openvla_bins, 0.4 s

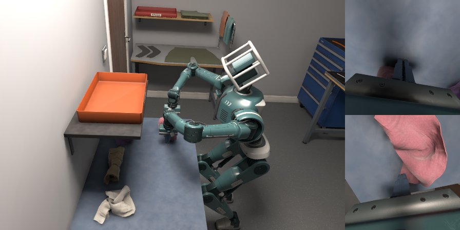R -11 45 1744, -8 87 49, -100 -6 -6, 0. L -31 164 1565, -7 78 62, -100 -5 -5, 4. Base. Camera 1028, 6 -83 -56

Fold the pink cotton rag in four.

128 125 126 133 130 125 0 128 128 128 128 128 128 1 128 128 128
